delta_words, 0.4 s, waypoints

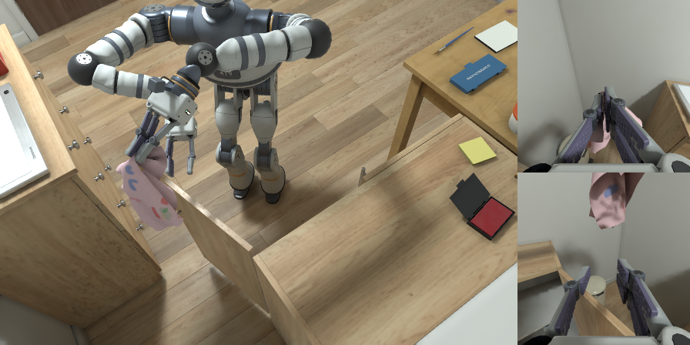R -307 930 610, 0 24 -97, -100 0 0, 44. L -305 660 474, -57 31 -76, -80 1 60, 3. Camera 1866, -8 84 53, 100 10 0

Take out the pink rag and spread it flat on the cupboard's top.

L right 0 tipaway 0 open 2
